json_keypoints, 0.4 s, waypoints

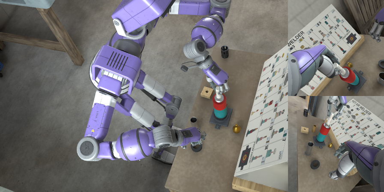R 382 -293 183, 1 0 -100, 71 71 0, 58, tips 15 10 124, 24 84 126, 6 83 125, -10 40 66. L 433 -53 241, 3 -2 -100, -94 34 -4, 13, tips 16 -31 124, 23 -59 126, 5 -59 125, -10 -43 56. Base. Camera 709 -817 1527, -38 42 -82, 91 35 -23
{"right": {"points": [380.8, -292.6, 303.0, 354.0, -320.5, 182.9, 409.5, -265.1, 183.2], "thumb": [14.9, 9.9, 124.3], "index": [23.6, 83.7, 125.7], "middle": [6.4, 83.1, 124.9], "ring": [-10.0, 40.4, 66.0]}, "left": {"points": [428.8, -51.1, 361.3, 417.1, -47.6, 240.8, 448.1, -58.9, 241.9], "thumb": [15.6, -31.0, 124.0], "index": [23.1, -59.0, 125.9], "middle": [5.5, -58.8, 124.6], "ring": [-10.5, -43.1, 55.8]}, "base": [0.0, 0.0, 0.000]}

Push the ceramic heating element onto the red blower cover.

{"right": {"points": [381.0, -292.8, 302.8, 354.1, -320.6, 182.7, 409.6, -265.2, 183.0], "thumb": [15.0, 10.0, 124.3], "index": [23.6, 83.9, 125.7], "middle": [6.3, 83.2, 124.9], "ring": [-10.0, 40.3, 65.3]}, "left": {"points": [429.0, -50.3, 344.6, 423.2, -48.9, 224.3, 442.3, -55.8, 225.0], "thumb": [19.6, -58.4, 113.2], "index": [20.2, -40.7, 118.5], "middle": [5.1, -48.2, 119.7], "ring": [-10.5, -42.3, 56.2]}, "base": [-0.1, 0.2, 0.000]}
